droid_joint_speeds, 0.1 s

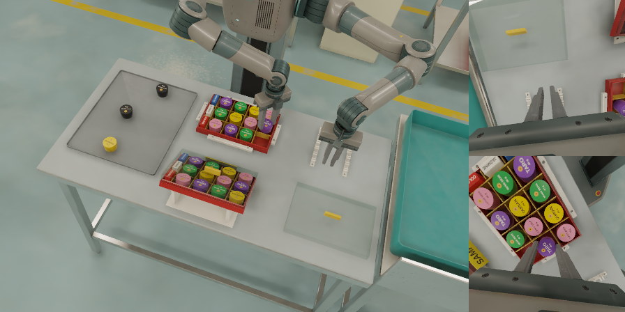R joints 104 -10 -108 90 -76 70 47, 480 191 58, 0 0 -100, -76 66 0, 46. L joints 107 62 -110 97 -83 84 35, 596 447 102, 0 0 -100, 2 -100 0, 17. Torso joints 637. Base. Camera 1521 318 1277, -57 -13 -81, -33 94 8

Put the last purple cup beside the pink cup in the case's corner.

[-0.04, -0.02, -0.03, -0.02, -0.04, -0.03, 0.01, 0.65, 0.00, 0.00, 0.00, 0.00, 0.00, 0.00, 0.00, 0.87, 0.000, 0.000, 0.000, 0.00]
